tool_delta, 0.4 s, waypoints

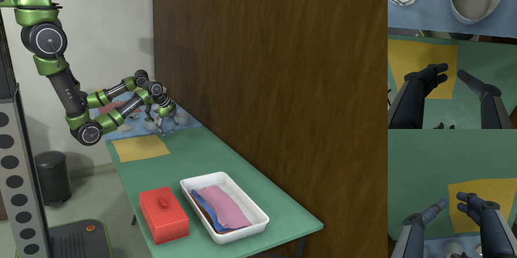R -114 604 1334, -1 100 -1, -92 -1 -40, 17, tips 0 -18 146, 12 16 147, -12 16 146. L -195 603 1516, -1 100 -1, 91 2 41, 17, tips 0 18 146, 12 -17 147, -12 -16 146. Base. Camera 1523, 1 40 92, 100 -3 0

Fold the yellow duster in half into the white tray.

R501500500500500500501t500500499i500500499m500500500 L499500499500500500501t500499500i500500500m500500500 B500524500
